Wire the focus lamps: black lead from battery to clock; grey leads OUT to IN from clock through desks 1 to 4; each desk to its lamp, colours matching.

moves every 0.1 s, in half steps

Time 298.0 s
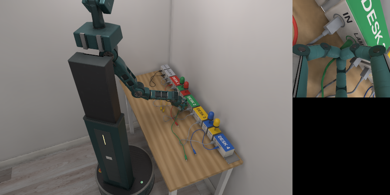C542 R564809570562575521563468430000t500490637i505503635m491505638e477738539

R531492511
R533490510
Ri476486473
hold
R521494508m529483466
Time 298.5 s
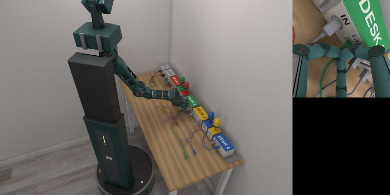C542 R564809570561576521564468430000t500490638i503502634m491505638e479737539

R514496504
R507500502
R500502500
R497504499
Rt500524478
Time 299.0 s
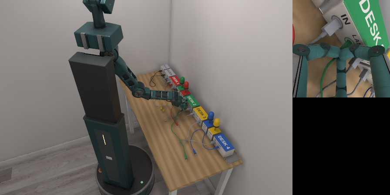C542 R564809570563575521563467430000t500490638i504502635m491505639e477738539

Rt500521481i480488477m526485471
R498502501t500519485i483490483m523487477
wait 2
Ri482490482
hold
Rm523486476
hold
Rt500517486i484491484m521488479
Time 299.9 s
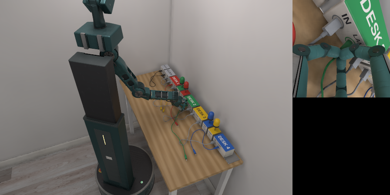C542 R564810570563575521563467430000t500490638i504502635m491505639e477738539

Rt500509492i493496492m512493488
Rt500499497i505503500m501500496
Rt500495498i509505501m496502497
R500500500m496502498
Rm496502500
Ri504502502
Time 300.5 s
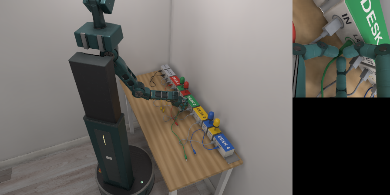C542 R564810570563575521563467430012t500485636i512507636m488507636e477738539

hold
R500498500t500495500i505503500m495503500
R497492499
R495484497i504502500
R491474497t500498500
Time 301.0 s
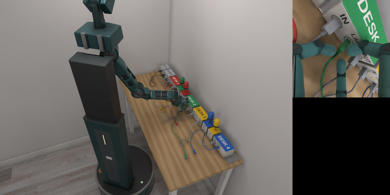C542 R564808570563575521563467430023t500481636i517510636m483510636e476739539

R489472497501506504500t500495500i504502500m496502500
R482478497503514510500t500490501i509505500m492505500
R475482500505524515500t500486503i513507504m488507504
R466480500508534518500t500486509i515509512m485509512
R460480500509540520500t500484515i516509515m485509515
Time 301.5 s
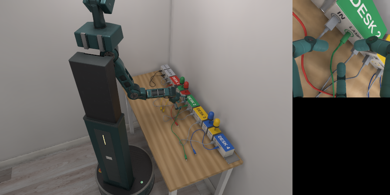C542 R557802569557581513551477417056t500464642i532518644m468518644e469741539

R454482500507542523500t500484513i515508512m485509512
R451486499508546525500t500489507
R452488501508548525500
R450490501507548523500i501501500
R450490501505548523500t500498500
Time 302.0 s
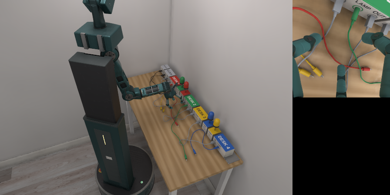C542 R545799568543590499520489403083t500451652i543525653m456525653e459744539

R450492501505548523500
R450492501505548522500t500499500
R449494500503548522500
R449494500503548522500
R449494500501550523500
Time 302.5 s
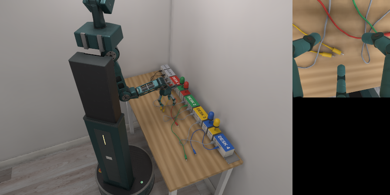C542 R530797568519597488474493404084t500450652i543525652m456525653e453746539

R449496500499550523500
R452498501499550523500
R452500501497552522500
R456502500497550522500
R462506500496544520500
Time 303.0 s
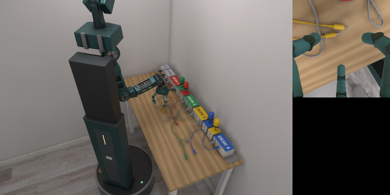C542 R517797568492598483437482424084t500450652i543525652m456525653e450746539

R473508500495538518500
R481510500496530514500
R490506501497518509500
R496502499
hold
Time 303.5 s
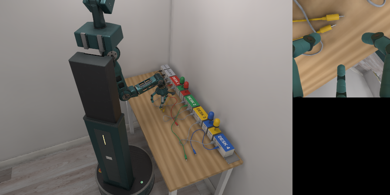C542 R513798568480597483426474438084t500450652i543525652m456525653e452746540

R500500500500500500500
hold
hold
R500514500
R500526500
R497534499
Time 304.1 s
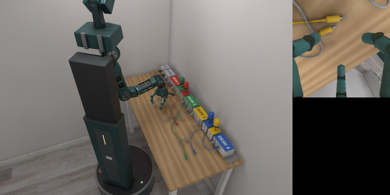C542 R513801568480596483426474438084t500450652i543525652m456525653e451746540

R500536500
R500536500
R500532500
R500526500
R500522500
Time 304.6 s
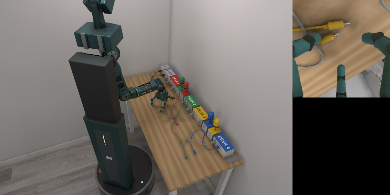C542 R513810568480596483426474438084t500450652i543525652m456525653e451746540

R500516500
R499510498
R489506491
R477502482
R469500476
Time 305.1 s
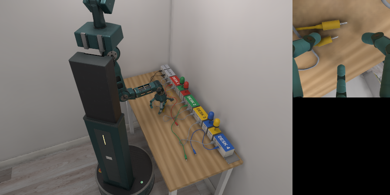C542 R510812565480597483426474438084t500450652i543525652m456525653e449746539

R465500476
R461500477
R460500481
R460500481
R460500481
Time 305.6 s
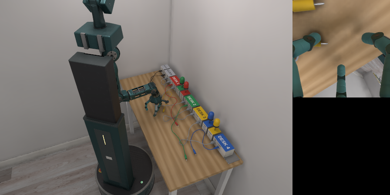C542 R500812560480597483426474438084t500450652i543525652m456525653e438747535

R460500481
R461500483
R463500485
R468498487
R489488497
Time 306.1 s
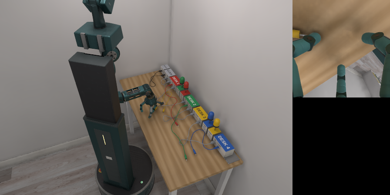C542 R491811556480597483426474438084t500450652i543525652m456525653e429746531

R513474506
R531464517
R540462525496504499500t500503500i498499500m502499500
R544468532488510495500t500508497i496498500m507496497
R545476534483514493500t500512492i493496497m510494492
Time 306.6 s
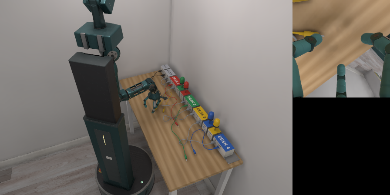C542 R500803562482596479423473443076t500455651i541524652m460523651e436747534

R533486525486510494500t500512490i490494490m510494490
R516494510t500512487i490494488m510494487
R504500501497502499500t500504494i490494487m504498493
R499500498i496498493m504498494
R500500500500500500500i497498496m502499498
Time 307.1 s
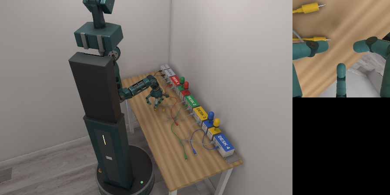C542 R503802564483595474420471447049t500466639i527516638m471517638e442747537

R500500500t500499500
R500500500t500501497
Rt500504497
R500500500500498500500t500504499i494496497m507496497
R501500502500490500500t500504499i495497500m505497499
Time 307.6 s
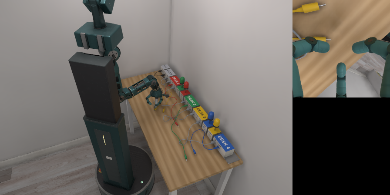C542 R503802564483595474421471446041t500469637i524514636m476514636e442747537

R501500504499480498500t500508499
R504500505499468496500t500509499i497498501m503498501
R506502506497456497500t500505500i496498500m504498501
R507502508497446499500t500503500i496498500
R508502510496440499500t500502500m503498500
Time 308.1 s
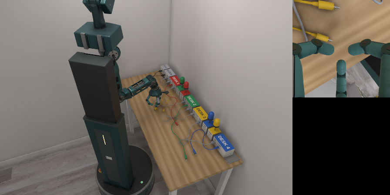C542 R505802565495595468445471421028t500477636i519511636m481511637e441747536

R508502510495438497500t500505497i492495495m508495495
R509502510493438498500t500501500i499499500m501499500
R509502508492438501500t500502499i496498498m504498498
R509502508492438501500t500499501i503502502m497502502
R509504508492436501500t500500501
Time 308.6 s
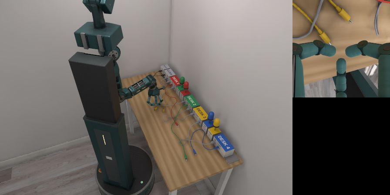C542 R508803567515592465495465406021t500480636i516509635m484509635e442747537

R509504508492436501500t500499501
R511502507490436501500i501501501
R511502507488438502500
R510502505489438504500
R508502506489436504500
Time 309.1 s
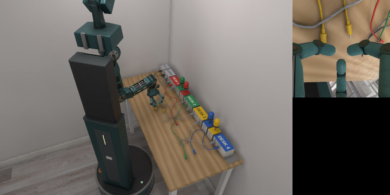C542 R511803569533590470546457422024t500480636i518510636m482510636e444746538

R509500503488436502500
R509500503486438502500
R509502503486438502500
R511502503486438502500
R511502503486438502500
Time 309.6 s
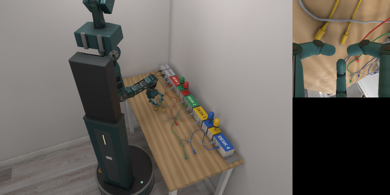C542 R514804570545587482580451465024t500480636i518510636m482510636e446746539

R511500503486438502500
R509500503486440502500
R509502501486440502500
R509502501486440502500
R509502501486440502500
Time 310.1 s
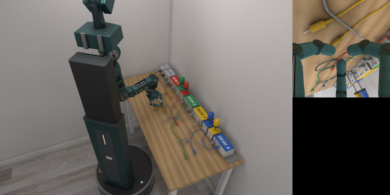C542 R516804571549587497586452518024t500480636i518510636m482510636e447746540

R507502502486440502500
R508502504487442504500
R508502504487442504500
R508504504487442504500
R507504502485440505500
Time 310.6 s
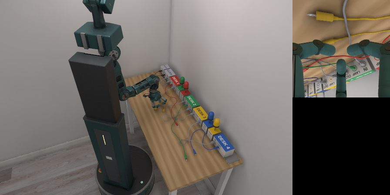C542 R518805572544589510568459561024t500480636i518510636m482510636e449746541

R508502504485440505500
R508502504485440505500
R508504504485440505500
R508504504485440507500
R508502504483440507500
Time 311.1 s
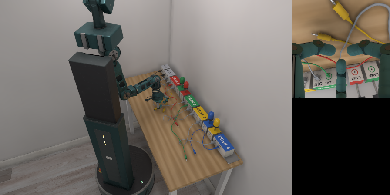C542 R520806573529594519522474594024t500480636i518510636m482510636e451746543

R508502504483440507500
R506502504482440508500
R506500504482440510500
R506500506482440510500
R506500506480438511500
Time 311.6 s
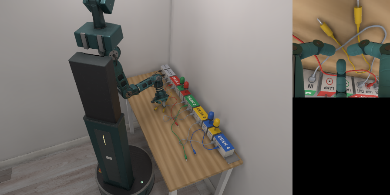C542 R521806574511598515471489595024t500480636i518510636m482510636e454745545

R505498509479438513500
R505496509479440513500
R505496509480440515500
R505496509478440516500
R505494509478440516500
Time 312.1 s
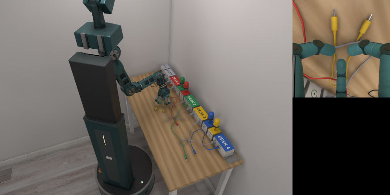C542 R522805576495600499429498571024t500480636i518510636m482510636e459743550

R503494510476442518500
R503494510477442520500
R501494508477442520500
R501494508475442521500
R498496507474444523500
